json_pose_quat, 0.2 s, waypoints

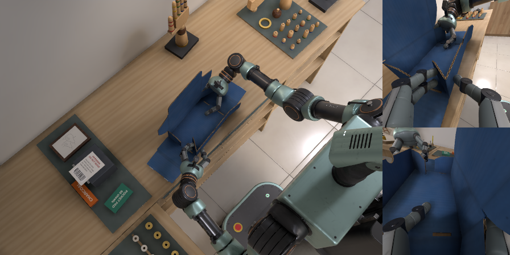R 592 -44 24, 0 91 -41, 97 11 23, 59, tips 0 -38 145, 12 38 147, -12 39 146. L 466 107 41, 48 -75 -45, -87 -45 -19, 28, tips 0 21 144, 12 -24 145, -12 -24 145. Base. Camera 158 432 1402, 27 -26 -93, -71 -71 -1
{"right": {"position": [0.592, -0.044, 0.024], "rotation": [0.333, -0.513, -0.665, -0.429], "gripper": 0.059, "thumb": [0.000, -0.038, 0.145], "index": [0.012, 0.038, 0.147], "middle": [-0.012, 0.039, 0.146]}, "left": {"position": [0.466, 0.107, 0.041], "rotation": [0.199, 0.699, -0.487, 0.484], "gripper": 0.028, "thumb": [0.000, 0.021, 0.144], "index": [0.012, -0.024, 0.145], "middle": [-0.012, -0.024, 0.145]}, "base": [0.000, 0.000, 0.000]}

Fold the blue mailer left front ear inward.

{"right": {"position": [0.588, -0.044, 0.007], "rotation": [0.322, -0.511, -0.671, -0.429], "gripper": 0.066, "thumb": [0.000, -0.048, 0.146], "index": [0.012, 0.031, 0.146], "middle": [-0.012, 0.038, 0.147]}, "left": {"position": [0.466, 0.100, 0.040], "rotation": [0.196, 0.699, -0.484, 0.488], "gripper": 0.026, "thumb": [0.000, 0.020, 0.145], "index": [0.012, -0.022, 0.146], "middle": [-0.012, -0.022, 0.146]}}
